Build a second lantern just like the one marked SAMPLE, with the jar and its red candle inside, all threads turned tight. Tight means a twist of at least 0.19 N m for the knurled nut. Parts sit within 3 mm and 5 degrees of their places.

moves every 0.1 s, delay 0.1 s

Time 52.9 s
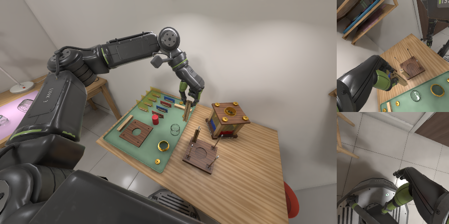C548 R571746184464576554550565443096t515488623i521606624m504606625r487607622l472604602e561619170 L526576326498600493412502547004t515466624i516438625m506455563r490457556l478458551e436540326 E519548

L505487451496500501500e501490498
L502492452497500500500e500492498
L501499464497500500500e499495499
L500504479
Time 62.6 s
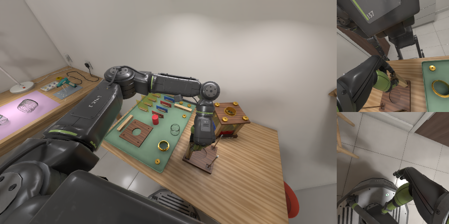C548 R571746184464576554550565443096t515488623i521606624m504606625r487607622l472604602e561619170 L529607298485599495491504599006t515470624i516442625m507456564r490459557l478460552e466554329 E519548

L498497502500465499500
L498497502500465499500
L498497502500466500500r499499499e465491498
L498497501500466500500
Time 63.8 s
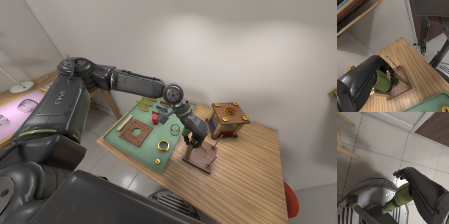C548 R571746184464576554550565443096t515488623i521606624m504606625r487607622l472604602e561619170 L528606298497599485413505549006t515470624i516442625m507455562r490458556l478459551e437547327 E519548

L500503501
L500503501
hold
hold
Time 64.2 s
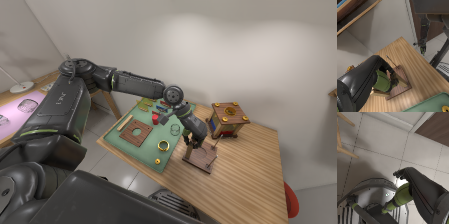C548 R571746184464576554550565443096t515488623i521606624m504606625r487607622l472604602e561619170 L529607298497599485413505549006t515470624i516442625m507455562r490458556l478459551e437548328 E519548

L499499500
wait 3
L500503500
L500506500
L499507500
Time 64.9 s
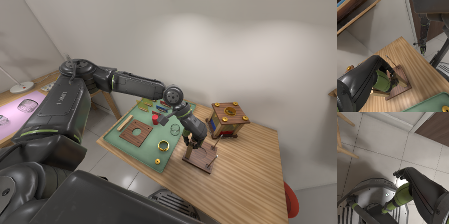C548 R571746184464576554550565443096t515488623i521606624m504606625r487607622l472604602e561619170 L528608298497599485413505549006t515470624i516442625m507455562r490458556l478459551e437548328 E519548

L499506501
L500503501
hold
hold
L500500499500492501500t506468486r500499500
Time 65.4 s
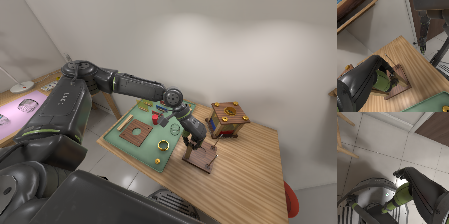C548 R571746184464576554550565443096t515488623i521606624m504606625r487607622l472604602e561619170 L529610299497599485413505549006t515470624i516442625m507455562r490458556l478459551e437549328 E519548

L501499499500488501500
L501499499500501500500
L500500500500514500500e509507502
L498500501500503500500
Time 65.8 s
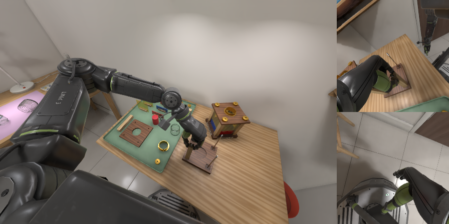C548 R571746184464576554551565443096t515488623i521606624m504606625r487607622l472604602e561619170 L529610298497599485410504544006t516470624i516442625m507455562r490457556l478459551e437548328 E519548

L496500502500488500500
L495500502500497500500
L498500501500512500500
L502501499500503500500e505499501
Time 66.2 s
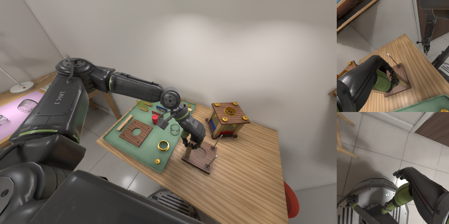C548 R571746185464576554550565443096t515488623i521606624m504606625r487607622l472604602e561619170 L528610299497599485410504544006t517470624i516442625m507455562r490457556l478459551e436548327 E519548

L504501498500488500500e498488499
L503500498500497500500e502497500
L501501499500512499500t502467486i506530484e508509502
L499501501499502500500
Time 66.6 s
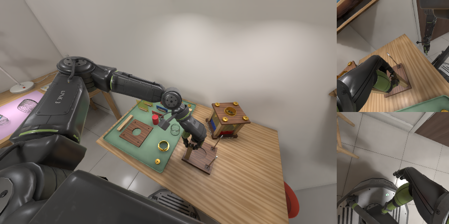C548 R571745184464576554550565443096t515488623i521606624m504606625r487607622l472604602e561619170 L529610298497599486410504544007t517470624i516443625m507455562r490457556l478459551e438547328 E519548

L497501502499487500500
L497501501500498500500
L500501500500514500500
L501502500500508500500
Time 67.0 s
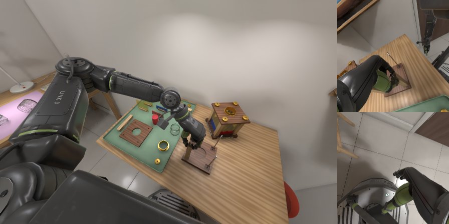C548 R571745184464576554550565443096t515488623i521606624m504606625r487607622l472604602e561619170 L528610299497599485410504544006t516470624i516442625m507455562r490457556l478459551e436547328 E519548

L500502500500496499500e498496499
L499502500500494499500
L500502500500497500500
hold
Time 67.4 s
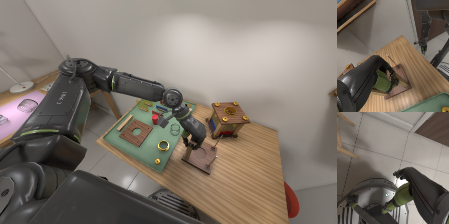C548 R571745184464576554550565443096t515488623i521606624m504606625r487607622l472604602e561619169 L528610298498599485412505547006t515470624i516442625m507455562r490457556l478459551e437547328 E519548

hold
L498500501501494500500
L497499502502491501500
L498499502501503502500
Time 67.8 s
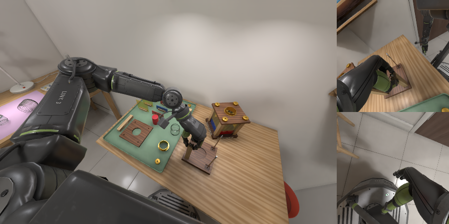C548 R571745184464576554550565443096t515488623i521606624m504606625r487607622l472604602e561619169 L528610298498599486410504543006t515470624i516442625m507455562r490457556l478459551e437546327 E519548

L500500501498515501500
L503500500496503499500
L504500499495487498500e493498498
L502500499497497498500e499501500
